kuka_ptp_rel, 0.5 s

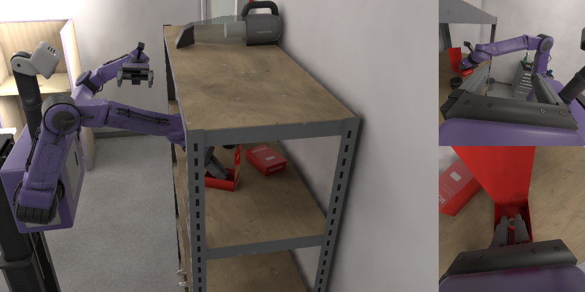R joints 163 -5 14 97 126 43 55, 621 -185 1180, 64 -26 -73, -38 -93 0, 16. L joints 144 73 73 114 21 -64 147, 364 116 1397, -5 -100 -7, -100 4 9, 94. Torso joints 760. Camera 429 -1204 1884, 15 85 -50, 98 -17 0

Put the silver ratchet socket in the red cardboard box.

R: PTP_REL {A1 -0.08, A2 -0.02, A3 0.00, A4 -0.02, A5 -0.09, A6 -0.07, A7 0.13}
R: GRIP(31.2)
